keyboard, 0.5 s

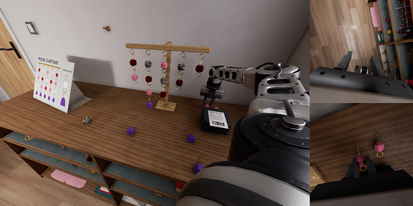R 313 424 598, 1 100 4, 94 0 -35, 26. L -411 318 -38, -25 94 23, 67 0 74, 56. Base. Head -47 34. Camera 1249, 0 56 83, 100 0 0

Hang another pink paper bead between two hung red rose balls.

R> a13 r36 w14 i33 q1 l12 x3
